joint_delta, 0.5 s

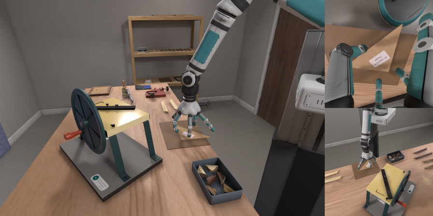R joints 81 48 106 0 26 -79, 136 -496 45, 0 0 -100, 100 -5 0, 96, tips 0 -56 147, 113 -37 129, 33 45 147, -33 45 146, -112 -37 129. Torso joints 870. Camera 832 -150 498, -74 -53 -41, -58 82 -1

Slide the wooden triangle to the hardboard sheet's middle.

R501534487500478499501t500500500i500500500m500500500r500500500l500501500
